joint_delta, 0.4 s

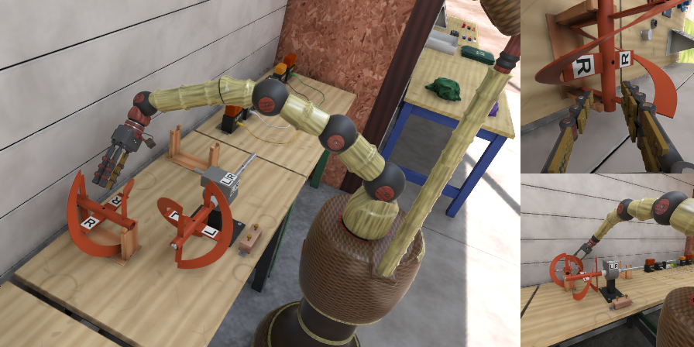R joints 2 57 8 50 52 66 -13, 881 170 201, 15 71 -69, 15 67 73, 44. Torso joints 240. Base. Camera 365 1053 1059, 5 -80 -60, -96 -20 19

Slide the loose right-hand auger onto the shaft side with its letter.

R468550499463515464506501 B500500500
